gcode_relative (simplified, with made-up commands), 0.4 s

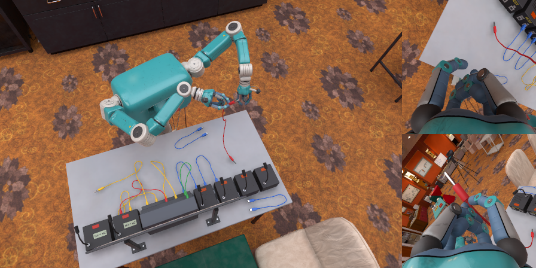R 453 189 581, 75 64 -14, -11 -9 -99, 0, tips 0 18 95, 8 0 122, 0 -16 67, -7 0 121. L 359 411 289, 37 -18 -91, 83 -38 41, 0, tips 0 -18 95, 12 0 123, 0 16 67, -12 0 123. Base. Camera 980 -331 1659, -38 27 -88, 56 83 1

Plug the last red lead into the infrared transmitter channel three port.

T1 G91 G1 X-23.2 Y-10.9 Z70.2 A1.4 B-1.6 C-0.9 S0.0
